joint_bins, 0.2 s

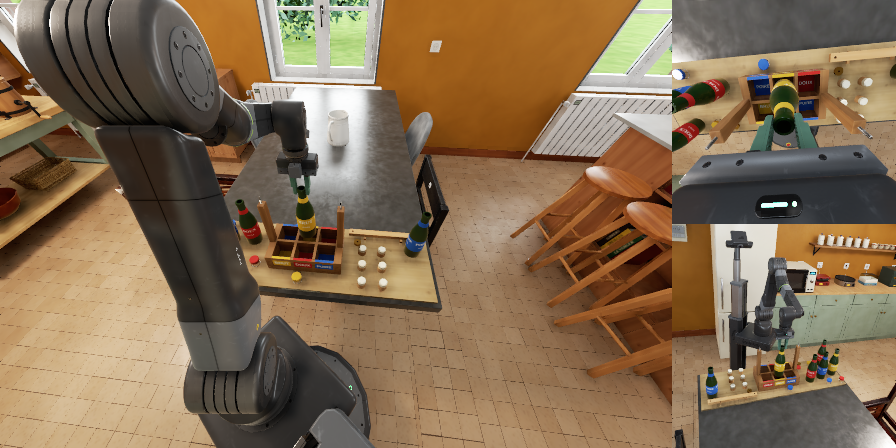R joints 49 29 82 0 69 6, 328 -406 308, 0 0 -100, -81 -58 0, 28. Torso joints 484. Base. Head -49 48. Camera -117 -62 763, 44 -50 -74, -75 -66 0

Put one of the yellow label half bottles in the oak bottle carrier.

128 129 129 128 126 128 34 128 128 128 128 128 128
